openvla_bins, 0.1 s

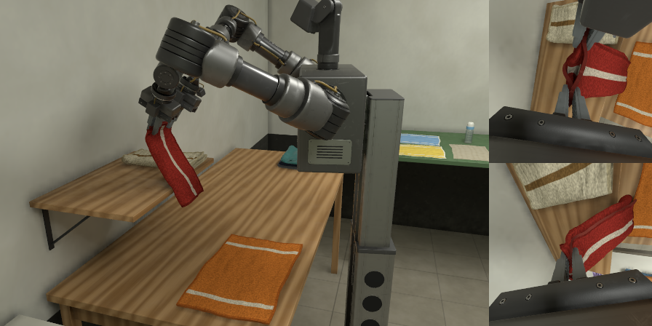R -247 -128 1348, -51 84 20, 83 54 -13, 8. L -276 -103 1267, -35 69 63, 83 54 -13, 8. Base. Camera 765, -2 -95 -31

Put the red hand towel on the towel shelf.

122 132 132 128 128 128 12 122 132 132 128 128 128 11 128 128 128
